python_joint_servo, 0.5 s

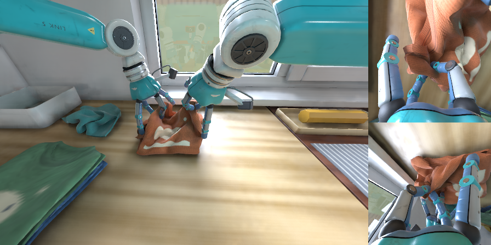R joints 65 32 -71 107 37 -74 -21, 490 -28 92, 53 25 -81, -36 93 5, 0, tips 0 -7 121, 85 0 118, 0 7 120, -75 0 122. L joints 75 35 -81 77 -89 60 -69, 521 82 45, 2 -29 -96, -56 -79 23, 5, tips 0 11 121, 77 0 122, 0 -8 119, -76 0 122. Torso joints 399. Base. Head 0 35. Camera 165 0 268, 82 0 -58, 0 -100 0
right.servo_j([1.127, 0.557, -1.233, 1.874, 0.637, -1.286, -0.360])
right.gripper.move(0.000)
right.move_thumb(0.000, -0.007, 0.121)
right.move_index(0.085, 0.000, 0.118)
right.move_middle(0.000, 0.007, 0.120)
right.move_ring(-0.075, 0.000, 0.122)
left.servo_j([1.310, 0.608, -1.413, 1.352, -1.552, 1.052, -1.210])
left.gripper.move(0.005)
left.move_thumb(0.000, 0.011, 0.121)
left.move_index(0.077, 0.000, 0.122)
left.move_middle(0.000, -0.008, 0.119)
left.move_ring(-0.076, 0.000, 0.122)
torso.move(0.399)
base.move(0.000, 0.000, 0.000)
head.move(0.002, 0.612)

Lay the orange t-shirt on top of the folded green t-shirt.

right.servo_j([1.119, 0.554, -1.262, 1.918, 0.538, -1.313, -0.328])
right.move_thumb(0.000, 0.009, 0.111)
right.move_middle(0.000, -0.014, 0.105)
left.servo_j([1.311, 0.623, -1.420, 1.387, -1.581, 1.034, -1.182])
left.gripper.move(0.000)
left.move_thumb(0.000, -0.006, 0.110)
left.move_index(0.077, 0.000, 0.121)
left.move_middle(0.000, 0.013, 0.104)
head.move(0.002, 0.614)
